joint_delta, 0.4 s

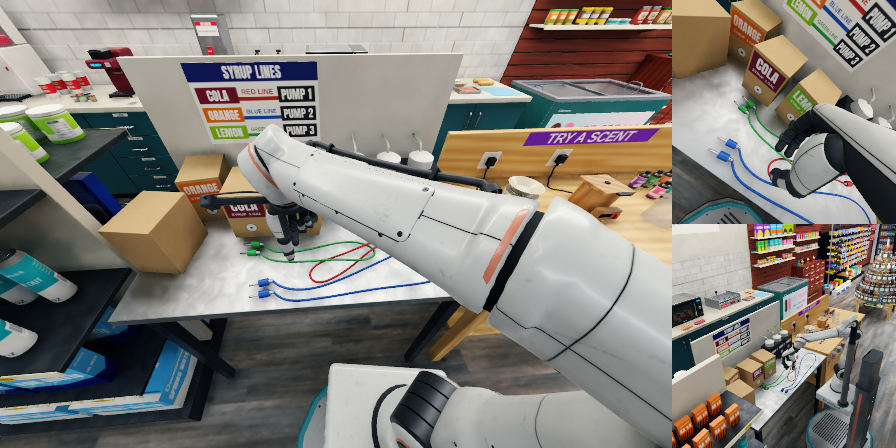R joints -47 -16 116 -37 69 22, 377 297 184, -17 -4 -98, 96 21 -17, 31, tips 21 41 176, 34 93 178, 9 93 178, -14 57 94, -30 56 85. Torso joints 403. Base. Camera 22 162 622, 71 4 -70, 6 -100 0

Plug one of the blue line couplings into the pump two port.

R412477661456251779499t500500500i500500500m500500500r500500500l501501500 B500500500
